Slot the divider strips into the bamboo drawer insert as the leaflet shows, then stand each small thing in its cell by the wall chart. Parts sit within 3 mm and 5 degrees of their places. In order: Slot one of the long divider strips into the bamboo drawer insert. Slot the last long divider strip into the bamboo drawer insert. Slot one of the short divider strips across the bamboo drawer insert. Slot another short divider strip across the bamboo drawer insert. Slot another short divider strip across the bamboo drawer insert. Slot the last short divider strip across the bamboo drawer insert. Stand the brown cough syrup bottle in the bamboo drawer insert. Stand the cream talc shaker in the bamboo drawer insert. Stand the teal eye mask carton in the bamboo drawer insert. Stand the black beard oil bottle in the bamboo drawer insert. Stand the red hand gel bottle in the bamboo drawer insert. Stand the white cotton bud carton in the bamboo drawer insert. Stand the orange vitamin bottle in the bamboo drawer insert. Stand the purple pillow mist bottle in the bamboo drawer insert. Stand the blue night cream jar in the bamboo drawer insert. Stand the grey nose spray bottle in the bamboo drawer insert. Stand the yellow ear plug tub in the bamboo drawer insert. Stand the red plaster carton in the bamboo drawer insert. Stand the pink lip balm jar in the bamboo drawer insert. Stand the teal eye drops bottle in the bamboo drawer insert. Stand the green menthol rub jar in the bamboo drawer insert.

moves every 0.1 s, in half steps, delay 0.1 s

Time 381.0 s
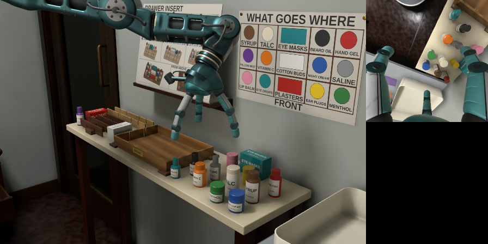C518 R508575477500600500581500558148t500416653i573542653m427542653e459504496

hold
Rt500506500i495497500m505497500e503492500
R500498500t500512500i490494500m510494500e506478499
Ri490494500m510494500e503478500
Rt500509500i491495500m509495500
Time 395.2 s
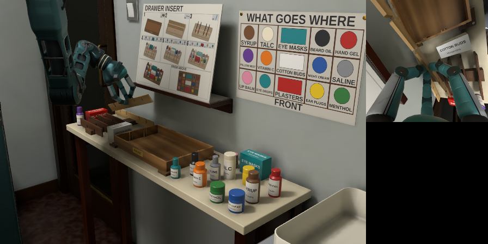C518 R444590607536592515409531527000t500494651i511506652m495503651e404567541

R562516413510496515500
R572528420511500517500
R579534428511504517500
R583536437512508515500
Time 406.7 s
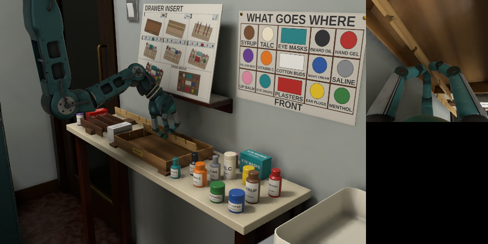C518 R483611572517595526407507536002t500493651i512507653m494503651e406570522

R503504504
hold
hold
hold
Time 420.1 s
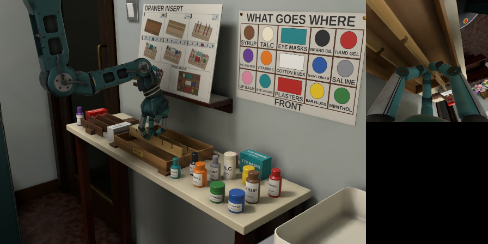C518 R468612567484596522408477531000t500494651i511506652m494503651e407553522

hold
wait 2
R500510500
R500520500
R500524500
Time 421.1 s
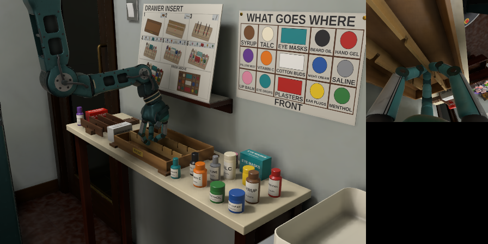C518 R468617567484596522408477531000t500494651i511506652m494503651e407553522

hold
hold
R498500499t500510495i486492492m513493492
R498498499t500501500i499500500m501500500
R498498499t500499500i501500500m499500500
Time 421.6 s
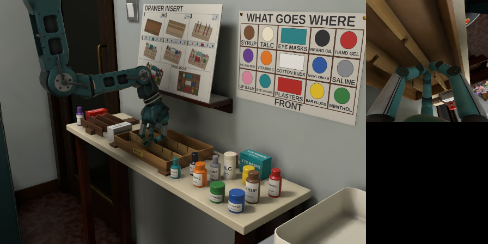C518 R468618567484596522408477531001t500493651i511507652m494503652e407553522

Rt500499499i501501499m499501499
Rt500498499i501501499m499501499
R498496499t500498499i502501499m498501499
R498478499t500492500i505503500m492504500
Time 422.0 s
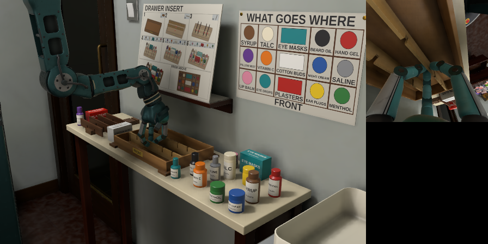C518 R467618567484596522408477531006t500491651i514508652m492505652e406553522

R498460499t500493501i503501500m494504500
R493454505501496498500t500491501i504502500m492504500
R481460515500490496500t500496501i501500501m496502501
R462472530499482493500i499500501
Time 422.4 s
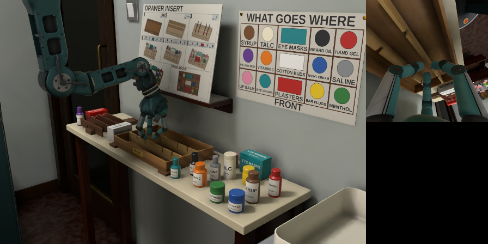C518 R466610567485596522407478530020t500482652i517510652m485509652e406553521

R446482542497476492500
R434490551498470490500
R430496556498466490500
R426498558497466489500
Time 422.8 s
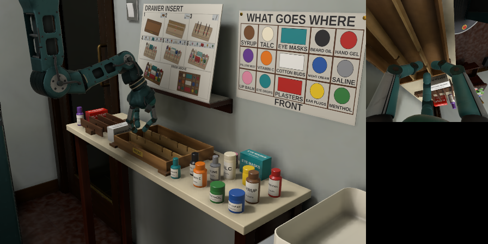C518 R455607576488598518402485512021t500481652i516509653m483510653e402553518

R424496559497466489500
R421496560496466491500
R420496562497466492500
R422494563497466494500
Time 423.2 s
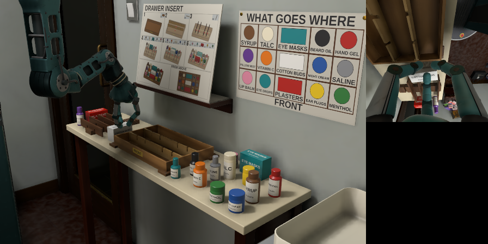C518 R441606586492599513401493491021t500481652i516509653m483510653e402553517

R422494563495464493500
R422494563495464493500
R421494560495464493500
R424492557494466494500
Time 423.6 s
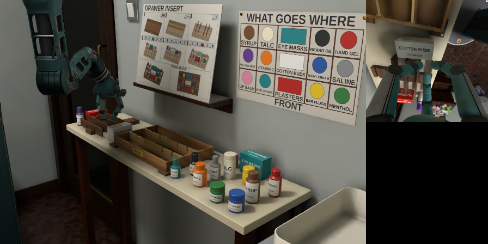C518 R422605601496600507407499463021t500481652i516509653m483510653e404553523

R426494558494466494500
R433498555495468497500
R439504547495470497500
R458516532496478498500
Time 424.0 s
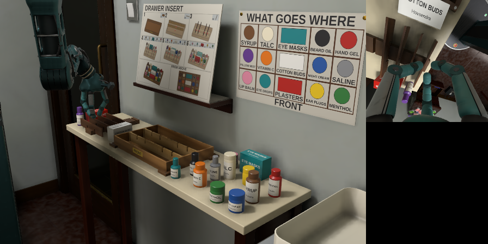C518 R407604612499600501418500442021t500481652i516509653m483510653e402552534

R474522520498486499500
R489516508
hold
hold
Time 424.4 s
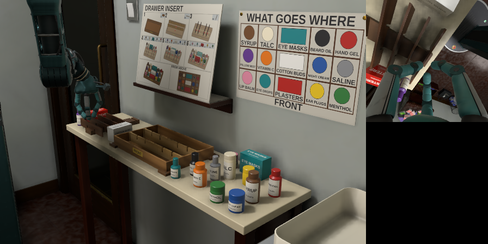C518 R402608616500600500424500435021t500481652i516509653m483510653e400550539

hold
hold
R501524503500502500500
R502544505
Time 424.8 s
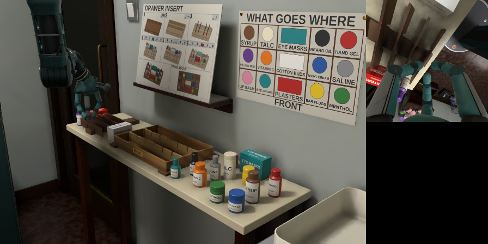C518 R402608616500600500424500436021t500481652i516509653m483510653e400551539

R502546505
R501534503500502500500
R500520500
hold
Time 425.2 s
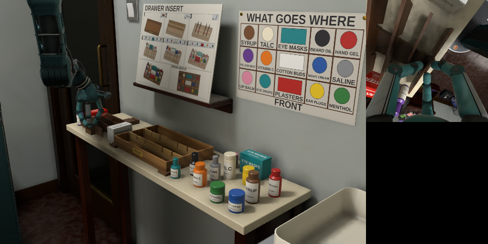C518 R402617616500600500423500437021t500481652i516509653m483510653e400550541

hold
Rt500502500i497498499m503499500
Rt500505500i495497499m504497500
Ri495497500
Rt500505500i496498500m505497500
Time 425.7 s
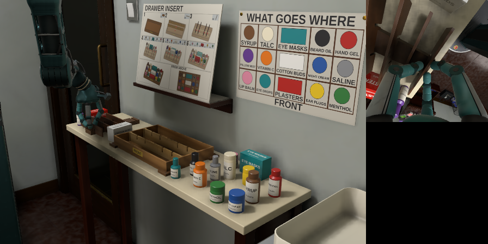C518 R402617616500600500423500437017t500483652i514508652m485509653e400550541

Rt500505500i496498500m505497500
Rt500505500i495497500m505497500
Rt500499500i499500500m505497500
Rm506497499
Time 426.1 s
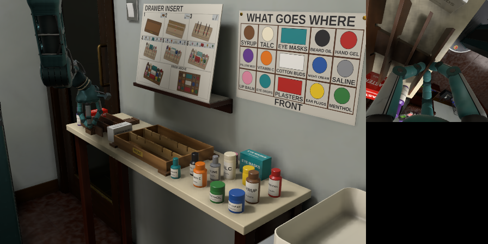C518 R402617616500600500423500437008t500487653i511506653m489506653e400550541

Rt500503499i497498499m503498499
Rt500513495i487493493m510494493
Rt500521490i478487486m518489486
Rt500525485i474485480m525485480
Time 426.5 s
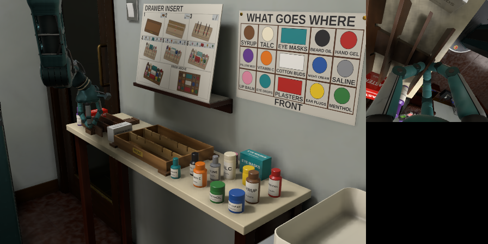C518 R402617616500600500423500437004t500487653i508505653m493504653e400550541

Rt500524486m525486480
hold
R500496500t500523486
R500480500
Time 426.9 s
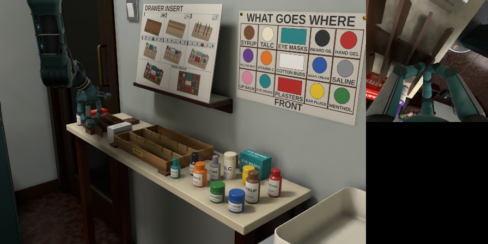C518 R402617616500600500423500437001t500488653i506503651m494503652e400550541

R503460499
R510438494502506501500
R519422485504514502500
R532414474505524503500
